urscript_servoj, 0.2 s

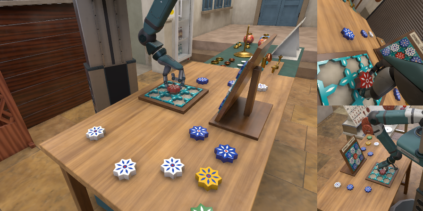R joints -34 89 125 -74 -16, 299 168 49, 15 -11 -98, 68 73 2, 29, tips 15 16 125, 15 76 125, 6 43 67. Torso joints 935. Base. Camera 954 -259 392, -77 41 -49, 48 87 -4
servoj([-0.5948, 1.5487, 2.1887, -1.2832, -0.2869])
rq_move(179)
set_thumb([0.015, 0.016, 0.125])
set_index([0.015, 0.076, 0.125])
set_middle([0.006, 0.043, 0.067])
set_torso([0.935])
set_base([0.000, 0.000, 0.0000])

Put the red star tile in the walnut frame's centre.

servoj([-0.5955, 1.5661, 2.1675, -1.2802, -0.2864])
rq_move(219)
set_thumb([0.015, 0.022, 0.124])
set_index([0.016, 0.071, 0.125])
set_base([0.000, 0.000, 0.0001])
